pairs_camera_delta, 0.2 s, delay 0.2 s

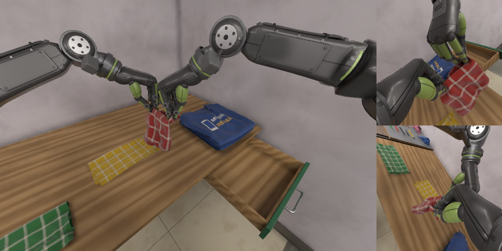R -45 -32 402, -10 79 61, -96 -23 14, 0, tips 15 41 125, 22 51 126, 4 48 126, -12 47 121, -28 49 109. L -111 -60 460, 23 78 58, -88 42 -23, 0, tips 15 -37 124, 21 -52 126, 4 -49 126, -13 -47 122, -28 -49 109. Base. Head 0 36. Camera 1295, 0 -81 -59

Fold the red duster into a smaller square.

R: position x=+0 y=+0 z=+0 thumb thumb_x=+5 thumb_y=+42 thumb_z=-26 index index_x=-3 index_y=-25 index_z=-13 middle middle_x=+1 middle_y=-12 middle_z=-7 | L: position x=+0 y=+0 z=+0 rotation rx=+0.1 ry=+0.0 rz=+0.0 grip=+1 thumb thumb_x=+5 thumb_y=-41 thumb_z=-23 index index_x=-3 index_y=+26 index_z=-13 middle middle_x=+1 middle_y=+14 middle_z=-8 ring ring_x=+0 ring_y=+0 ring_z=+0 little little_x=+0 little_y=+0 little_z=+0 | base forward=+0 left=+0 turn_left=+0.0 | head pan=+0.0 tilt=+0.1
